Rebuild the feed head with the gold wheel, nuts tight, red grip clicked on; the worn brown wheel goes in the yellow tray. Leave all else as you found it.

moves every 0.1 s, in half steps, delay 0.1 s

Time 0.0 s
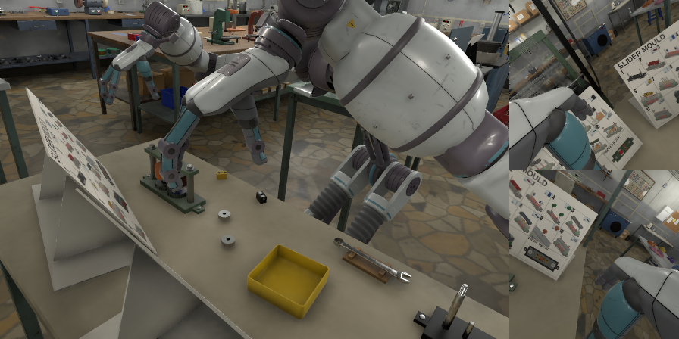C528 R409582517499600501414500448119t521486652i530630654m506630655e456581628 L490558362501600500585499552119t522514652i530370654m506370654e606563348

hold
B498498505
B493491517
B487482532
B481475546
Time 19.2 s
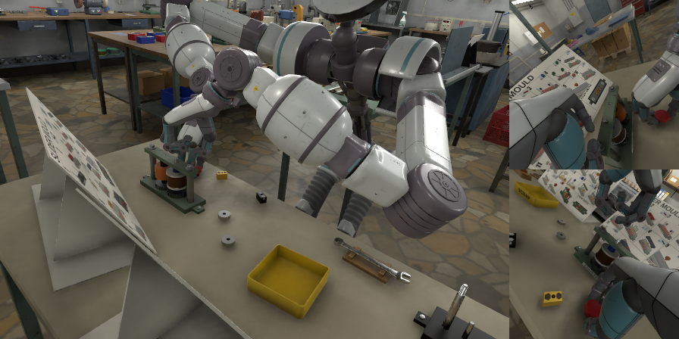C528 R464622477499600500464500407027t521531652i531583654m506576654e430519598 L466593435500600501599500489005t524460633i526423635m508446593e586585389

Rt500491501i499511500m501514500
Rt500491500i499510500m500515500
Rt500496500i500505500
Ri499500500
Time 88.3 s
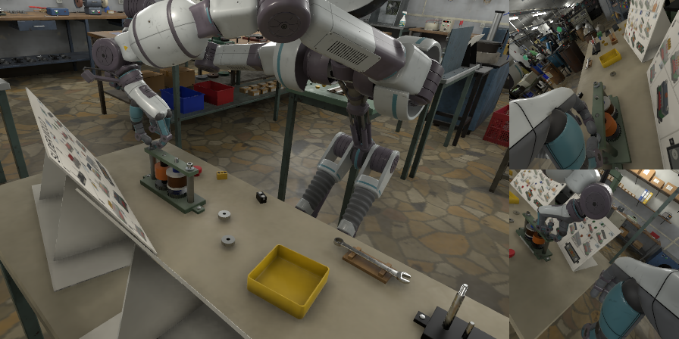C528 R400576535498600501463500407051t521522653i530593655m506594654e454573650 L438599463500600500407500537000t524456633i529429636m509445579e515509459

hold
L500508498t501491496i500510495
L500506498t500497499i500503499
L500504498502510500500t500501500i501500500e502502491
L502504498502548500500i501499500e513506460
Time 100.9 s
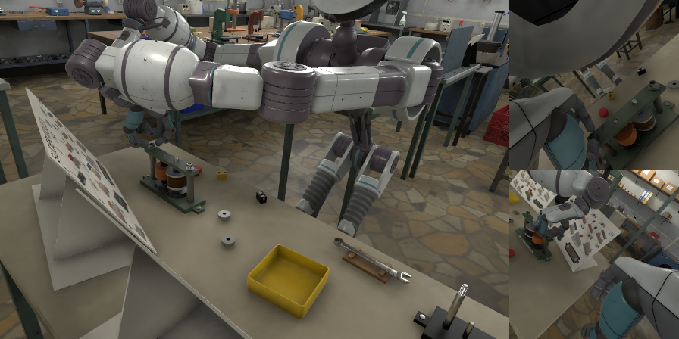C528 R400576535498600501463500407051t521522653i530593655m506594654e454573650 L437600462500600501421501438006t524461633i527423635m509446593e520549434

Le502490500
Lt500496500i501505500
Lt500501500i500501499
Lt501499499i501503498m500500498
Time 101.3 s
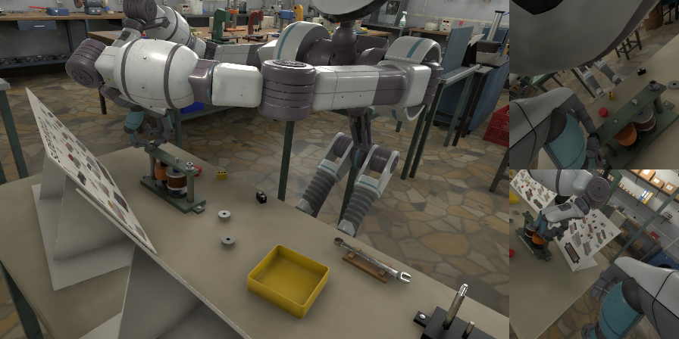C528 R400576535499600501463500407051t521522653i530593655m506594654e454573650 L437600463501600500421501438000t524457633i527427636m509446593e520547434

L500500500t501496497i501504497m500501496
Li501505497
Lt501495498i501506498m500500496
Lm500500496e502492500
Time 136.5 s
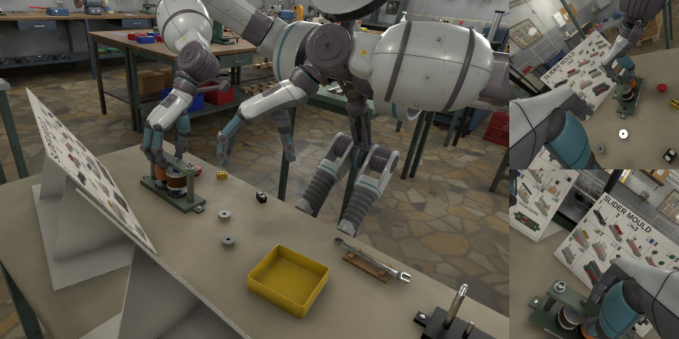C528 R452600448499600500434499425025t522534653i530579654m506580654e436496569 L507580417500600500599500514119t521513652i530370654m506370655e642530384

hold
Rm500490497
R500496500
R500492500t502522494
R500486500
R500482500
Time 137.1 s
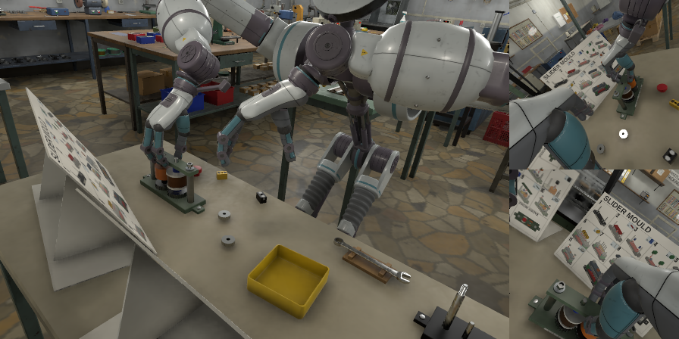C528 R452600448499600500434499425025t522534653i530579654m505579655e436496569 L507580417500600500599500514119t521513652i530370654m506370655e642530384

R500484500
hold
hold
hold
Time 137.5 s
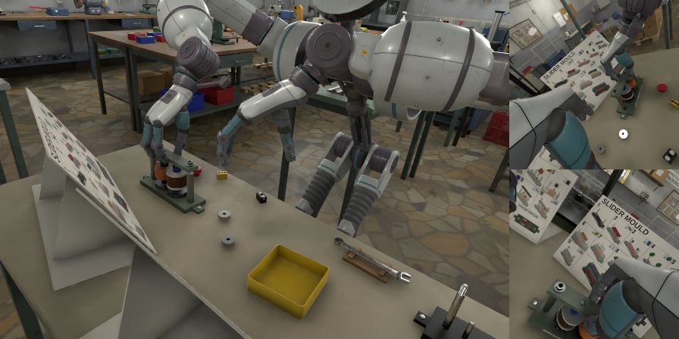C528 R452598448499600500434499425024t522534653i530579654m505579655e437495570 L507580417500600500599500514119t521513652i530370654m506370655e642530384

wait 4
R500500502
R500504502
R500506500
R500508500
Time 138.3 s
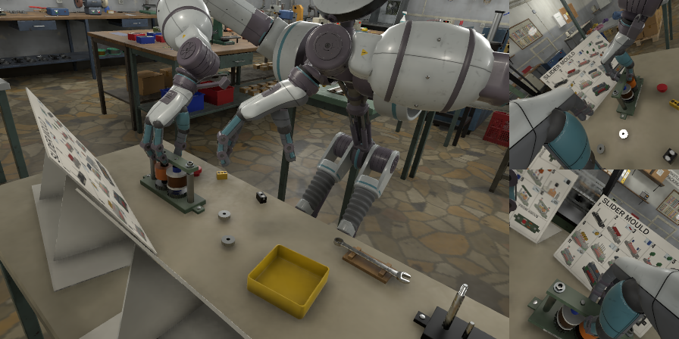C528 R452598448499600500434499425024t522534653i530579654m505579655e436495570 L507580417500600500599500514119t521513652i530370654m506370655e642530384

R500506500
R502506502
hold
hold
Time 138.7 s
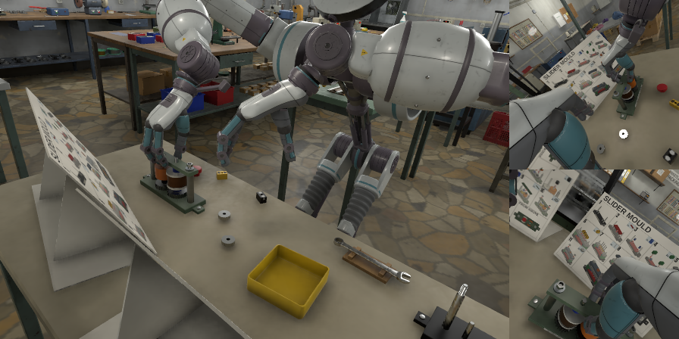C528 R452600448499600500434499425024t522534653i530579654m505579655e436496569 L507580417500600500599500514119t521513652i530370654m506370655e642530384

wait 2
Lm500503500
R500500500 Li497500500m500528497
Li494500499m501561475
Li493500499m502564453
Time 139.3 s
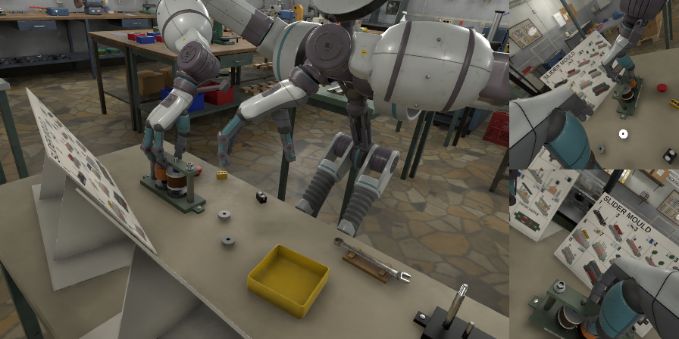C528 R452600448499600500434499425024t522534653i530579654m505579655e436496569 L507580417500600500599500514113t521513652i528370653m506389653e642530384

Li495499499m503542450
Lm502516469
hold
Lm500502492
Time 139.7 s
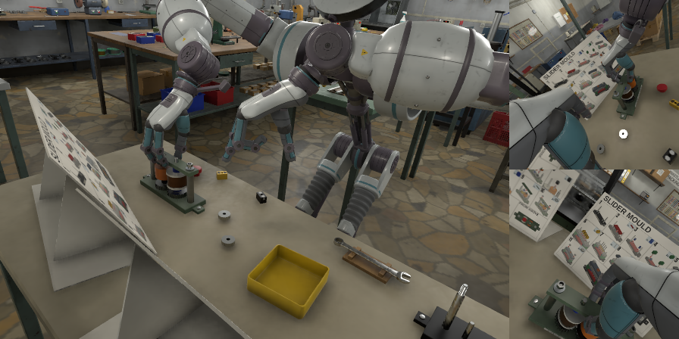C528 R452600448499600500434499425024t522534653i530579654m505579655e436496569 L507580417500600500599500514084t521513652i522373654m508444602e642530384

Rt501522493m501490495 Lm500500494
Lm500500495
Rt501518495i499490497m501492497 Lt500494501i499502500
Rt500507499i500496499m500497499 Lt500491501i499505501
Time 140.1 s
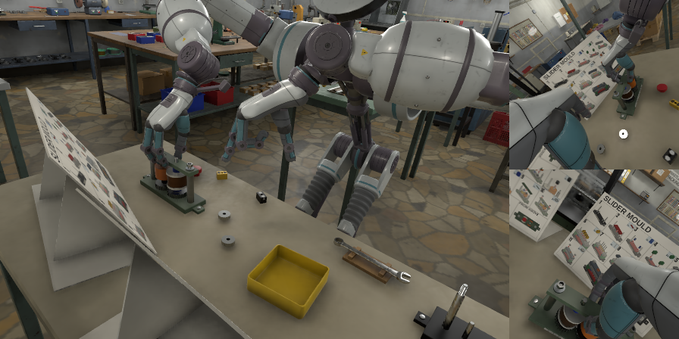C528 R452600448499600500434499425024t522534653i530579654m506579654e436496569 L507580417500600500599500514084t521513652i522373654m508446594e642530384

Rt500499500i501500500m499500500 Lt500489501i500507501
Ri500501500m499501500 Lt500490500i500506499
Rt500499500i500501500 Lt500489500i500505498
Ri500501500m500501500 Lt500489500i500504498
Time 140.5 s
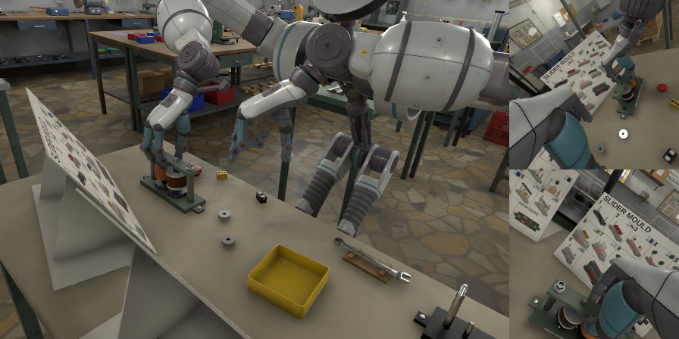C528 R452600448499600500434499425028t521532653i530580654m505581655e436496569 L507580417500600500599500514063t521499653i521386656m508446593e642530384

Rt500498500i500502500m500502500 Lt500490499i500505499
Rt500494500i500507500m501508500 Lt501490495i500507500
Rt500492500i500508500m501509500 Lt502489487i500509496
Rt500495500 Lt502489482i501510490
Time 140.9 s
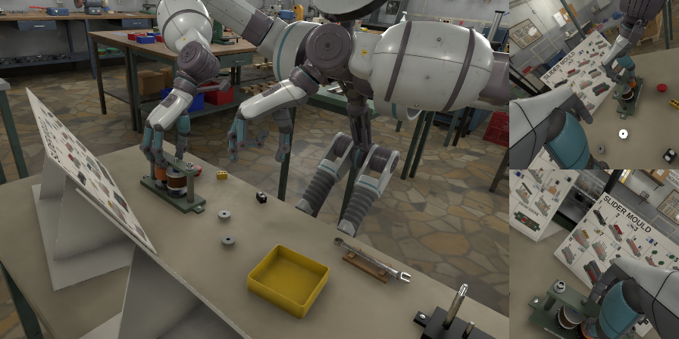C528 R452600448499600500434499425037t521528653i530585654m505586655e436496569 L507580417500600500599500514046t522485650i521393654m508446593e642530384

Rt500499500i500503500 Li502510485
Lt501494492i503509485
Lt500492498i502509491
Lt500490499i502509496
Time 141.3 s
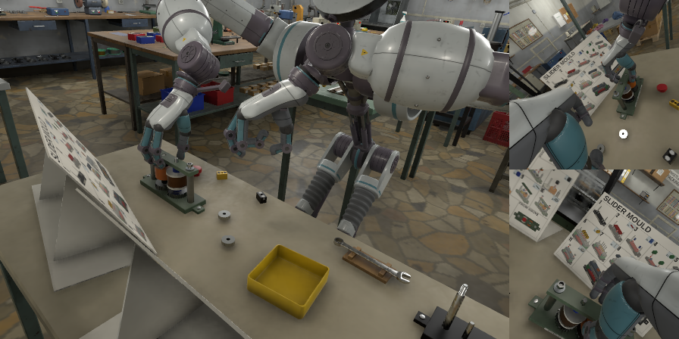C528 R452600448499600500434499425044t521525653i530590654m506591655e436496569 L507580417500600500599500514029t524476634i524406639m508446593e642530384

Li501510499
Li501510500
Lt500497500i500505500
Lt500494500i500505500
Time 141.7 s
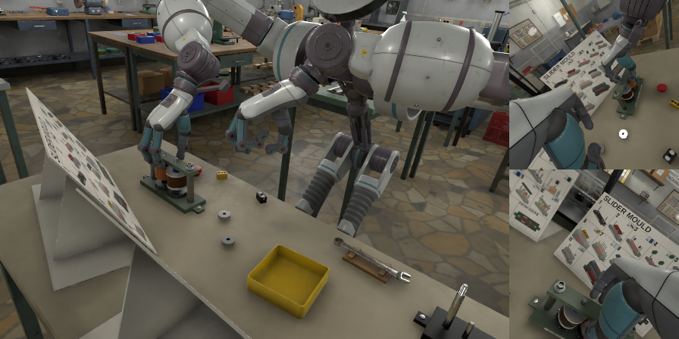C528 R452600448499600500434499425044t521526653i530590654m506591655e436496569 L507580417500600500599500514013t524466633i526420635m509446593e642530384

Lt500503499i500502499
Lt500504500i500501500
Lt500501500i500501500
Lt500497500
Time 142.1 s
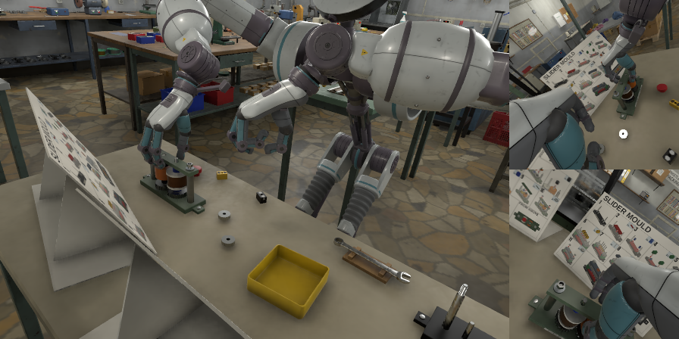C528 R452600448499600500434499425044t521526653i530590654m506591655e436496569 L507580417500600500599500514012t524466633i526422635m509446593e642530384

Lt500496500
Lt500499500
Lt500498499i500503499m500500499
Lt500499500i500501500m500499500
hold
R500492500 Lt500497499i500502499m500500499
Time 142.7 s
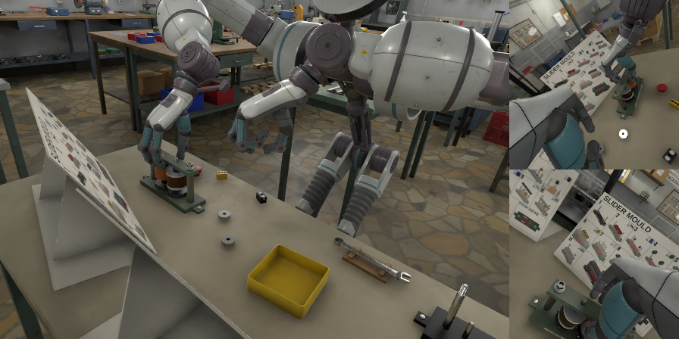C528 R452600448499600500434499425044t521526653i530590654m506591655e436496569 L507580417500600500599500514007t524462633i527424635m509446592e642530384

R500480500 Lt500498500i500499500m500500501
R500460500 Lm500500501
R498444502 Lt500500501m500500501
R492438518500498500500e508486545
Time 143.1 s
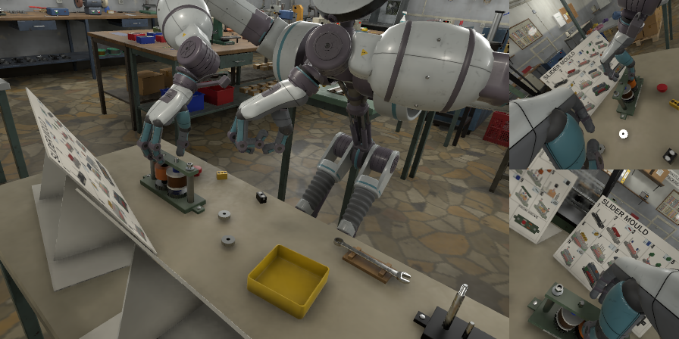C528 R452594448499600500434499425044t521526653i530590654m506591655e438492572 L507580417500600500599500514005t524460633i527424635m509445593e642530384

R480444537500494500500
R461464564502492500500
R450482585502490500500
R446490594500490500500
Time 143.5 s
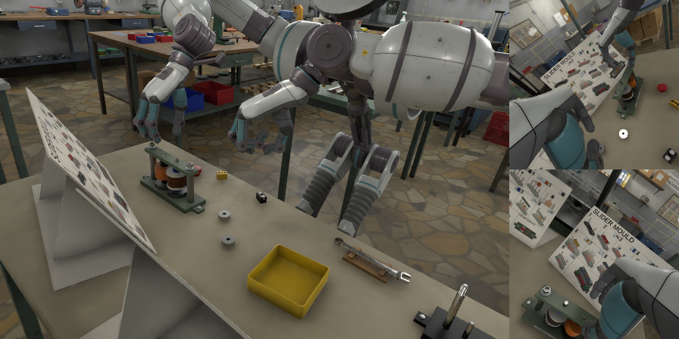C528 R448585456499600500436499423044t521526653i530590654m506591655e438493585 L507580417500600500599500514006t524460633i527423635m509445593e642530384

R446492596500490498500
R446492594502490500500e506578626
R445492592502490500500
R445492592502490500500
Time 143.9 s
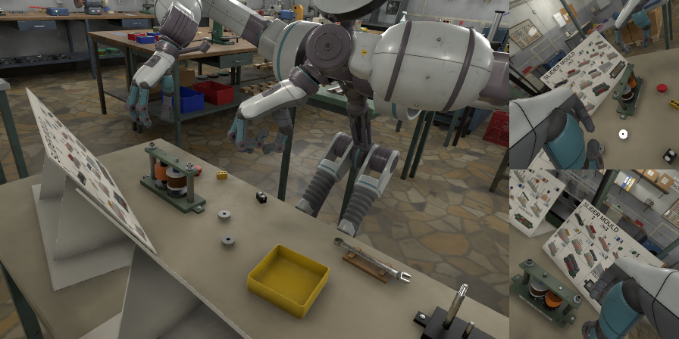C528 R434582479499600500443499418044t521526653i530590654m506591655e440512619 L507580417500600500599500514006t524460633i527423635m509445593e642530384

R445492592502488500500
R446492594502488500500 L491500506
R444492595502490500500 L477502516
R443492593502490500500 L451504530
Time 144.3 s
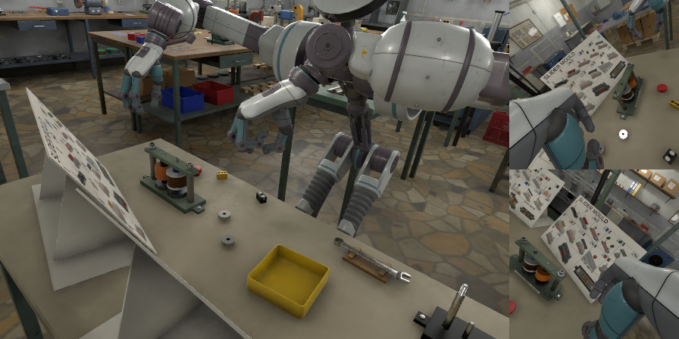C528 R424580497499600500449499414044t521526653i530590654m506591655e443530635 L507579417500600500599500514006t524460633i527423635m509445593e641530384

R443494593502490500500 L430506543e413478495
R441492593502490500500 L414508554e395474497
R441492593504490499500 L407506560e385478501
R446490588504490501500 L406504563e382484506
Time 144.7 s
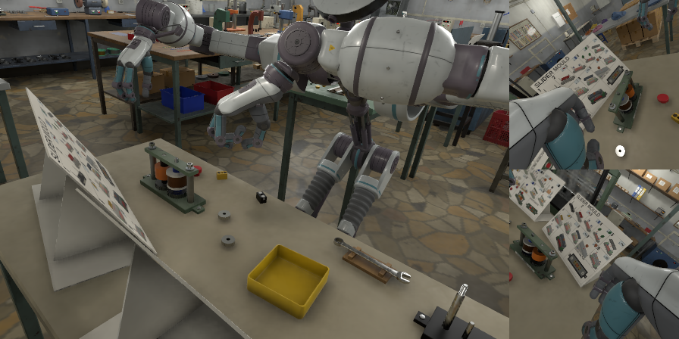C528 R410578519499600499457499410044t521526653i530590654m506591655e451563648 L491581427501600500599499514006t524460633i527423635m509445593e618525383

R453492580502492502500e522558514 L407508560e384488512
R464492559502494500500e514534509 L407508560e385490518
R476494538 L406506563e386492524
R488496517 L406506563e388494530
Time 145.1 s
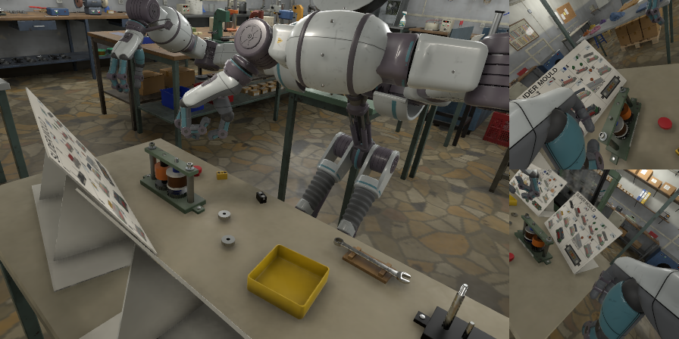C528 R402577534499600500462500407044t521526653i530590654m506591655e454573650 L471582440501600500599499514006t524460633i527423635m509445593e593522386

R495500505502500502500 L405508561e391496535
L405508561e396500538
L407510560e397502544
L416518554e411508541
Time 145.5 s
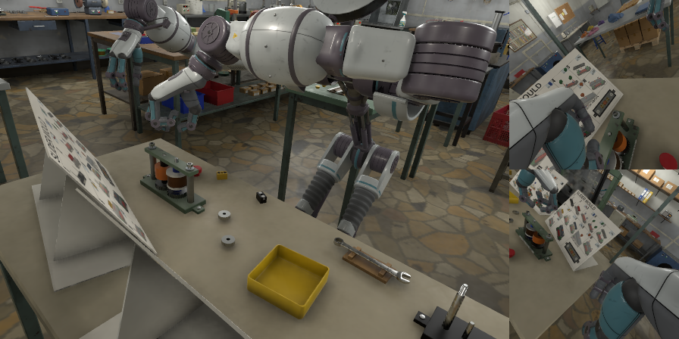C528 R401577536499600501462500407044t521526653i530590654m506591655e454573650 L453584451501600500599498514006t524460633i527423635m509445593e575522392

L430534545e426516535
L457538526
L482532510
L498520498
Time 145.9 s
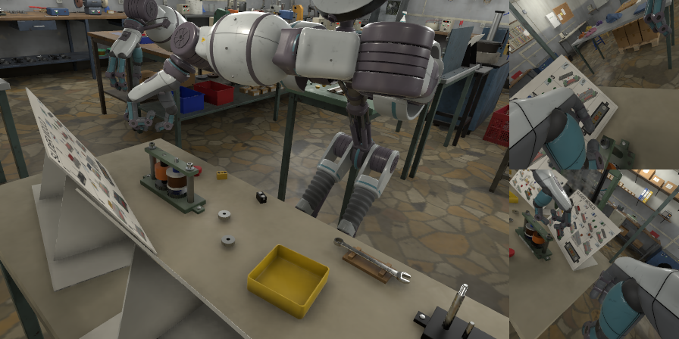C528 R400577536499600501462500407044t521526653i530590654m506591655e454573650 L438589461502600500599498514006t524460633i527423635m509445593e559524400

R502498500
L502500500
hold
hold
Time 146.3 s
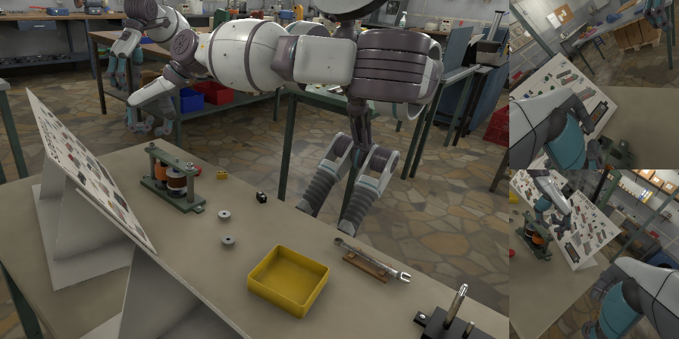C528 R401576536499600501462500407044t521526653i530590654m506591655e454573650 L437592461501600500599499514006t524460633i527423635m509445593e558526400

hold
hold
hold
L500506500500508500500
L500512500500518500500
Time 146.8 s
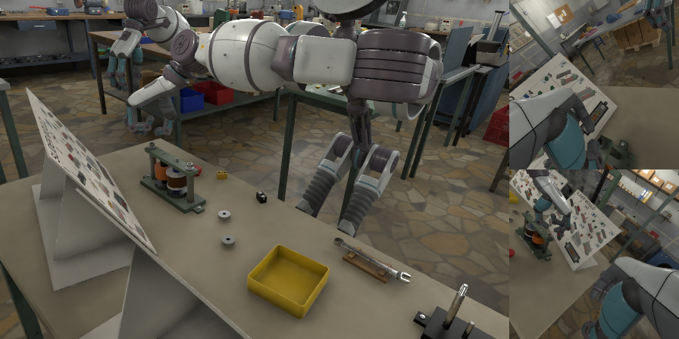C528 R401576536499600501462500407044t521526653i530590654m506591655e454573650 L437592461500600500599500514006t524460633i527423635m509445593e558526400

L498510498500526500500
L498504498502530500500e512516489
L498500500502534502500
L498498500500534502500
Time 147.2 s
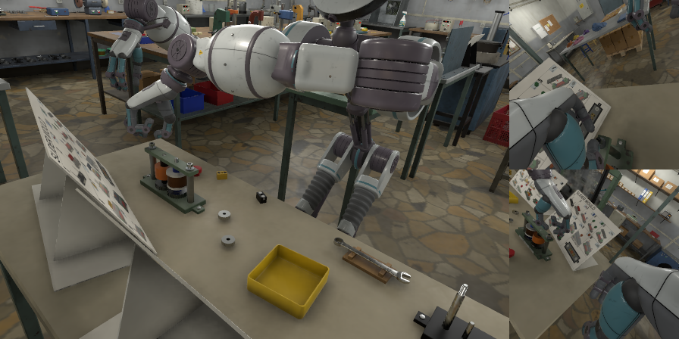C528 R401577536499600501462500407044t521526653i530590654m506591655e454573650 L437594461501600500600499497006t524460633i527423635m509445593e560530398

L498500500500534500500
L498502500502534500500
L498500500502534500500e499526496
L500500500502534500500
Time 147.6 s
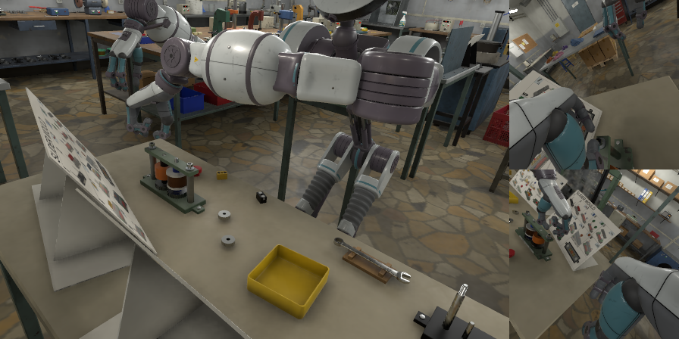C528 R401576536499600501462500407044t521526653i530590654m506591655e454573650 L437594461500600500596500472006t524460633i527423635m509445593e560535397

L498498500500534500500
L498502500500534500500
L498502500500528500500
L498502500502526500500e489518505
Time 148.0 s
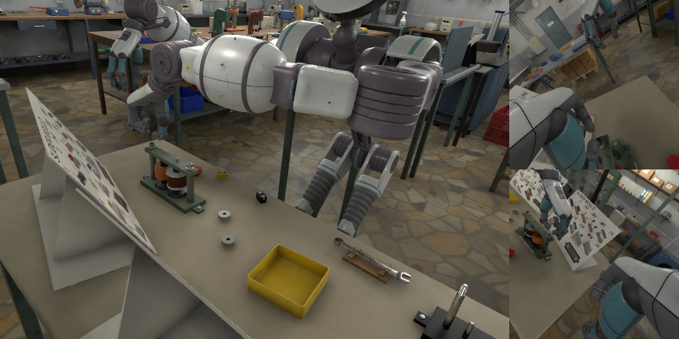C528 R401576536499600501462500407044t521526653i530590654m506591655e454573650 L436594461499600500584501446006t524460633i527423635m509445593e559543397

L500498500500542498500
L500498500500562498500
L500502500500574498500
L498506500500570500500e448536534
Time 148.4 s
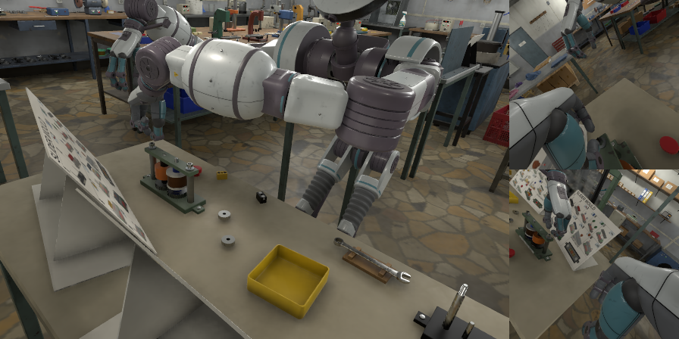C528 R401576536499600501462500407044t521526653i530590654m506591655e454573650 L437593461500600500565500424006t524460633i527423635m509445593e555548399

L498518500500544498500
L500530500
L502528500500502498500
L502520500
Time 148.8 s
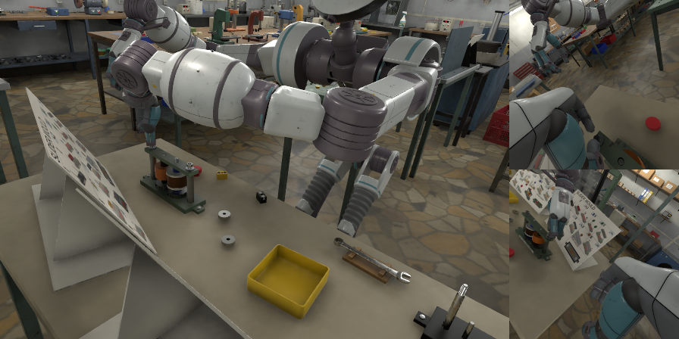C528 R401577536499600501462500407044t521526653i530590654m506591655e454573650 L436597461500600501537501407006t524460633i527423635m509445593e548554404

L500512500
hold
hold
hold
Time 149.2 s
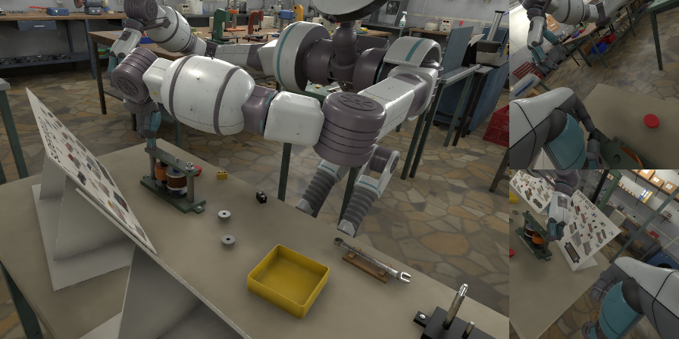C528 R401577536499600501462500407044t521526653i530590654m506591655e454573650 L436600461500600501537500407006t524460633i527423635m509445593e548556404

Lt500498500i500501500
Lt500495500i500504500
L500500502t500495500
L500500502500496500500t500496500i500505500
L500500500498466500500t500501500i500501500e525484482
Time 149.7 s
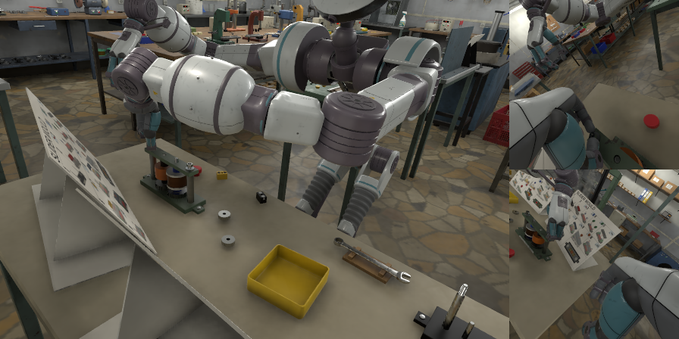C528 R401576536499600501462500407044t521526653i530590654m506591655e454573650 L436600461500600501537500407001t524457633i527426635m509446593e548556404

L502500498498434500500t501499499i501502499m500500498e546462467
L503500497500424500500t501496497i501503498m500501496
L504500499502426502500t501494497i501504497e543444474
L502500500500430502500t501494498i501506498m500500496
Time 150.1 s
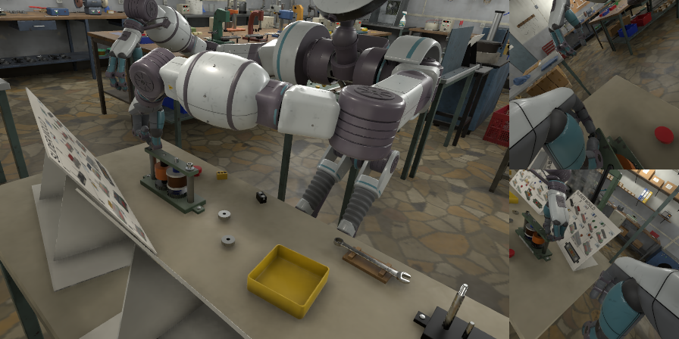C528 R401576536499600501462500407044t521526653i530590654m506591655e454573650 L437600461502600500573499432000t524456632i527427635m509446590e557547398

L502498500500434502500m500500496
L502500500500438502500m500500496
L502500500498438502500m500500496
L502502502498436502500t501495498m500500496e496448511
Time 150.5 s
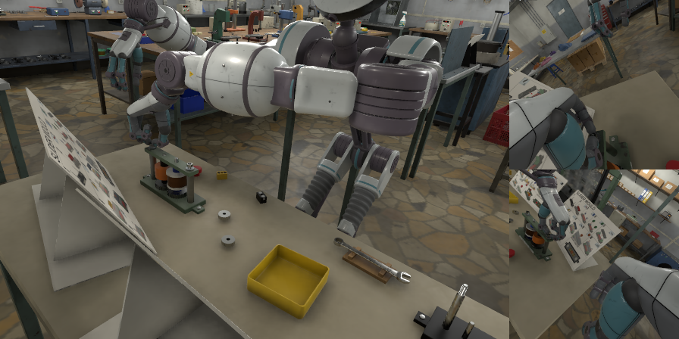C528 R401576536499600501462500407044t521526653i530590654m506591655e454573650 L437600461501600500595499468000t524455632i528428635m509446586e560538397

L502502502498432502500m500500496
L502502502498426500500
L502502502498418500500i501506497m500499497e460466534
L502502502498410500500
